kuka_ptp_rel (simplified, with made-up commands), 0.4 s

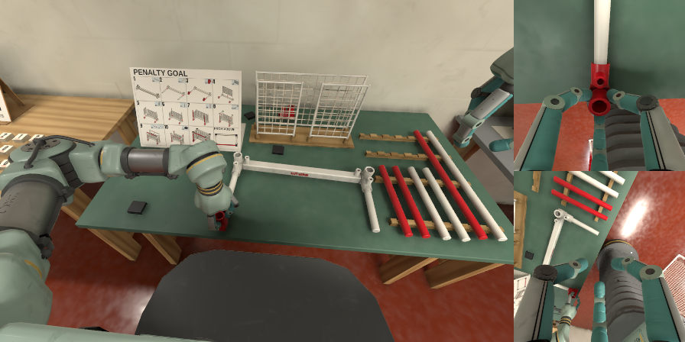R joints 130 59 -102 107 -113 134 6, 405 -331 383, 0 0 -100, -99 10 0, 40, tips 0 -28 147, 25 14 147, -24 14 147. L joints 73 38 -90 122 -142 107 -11, 394 140 56, 1 0 -100, 46 -89 1, 26, tips 0 21 146, 18 -10 147, -19 -11 146. Torso joints 307. Base. Head 5 49. Camera 103 6 609, 65 6 -76, 9 -100 0

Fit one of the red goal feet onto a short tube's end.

R: GRIP(40.8)
L: PTP_REL {A1 0.05, A2 0.04, A3 0.01, A4 -0.28, A5 0.13, A6 -0.12, A7 -0.25}
L: GRIP(11.7)
L: SET_thumb({thumb_x 0.0, thumb_y 1.5, thumb_z 0.9})
L: SET_index({index_x 1.4, index_y -2.6, index_z 1.1})
L: SET_middle({middle_x -2.3, middle_y -1.2, middle_z 0.6})
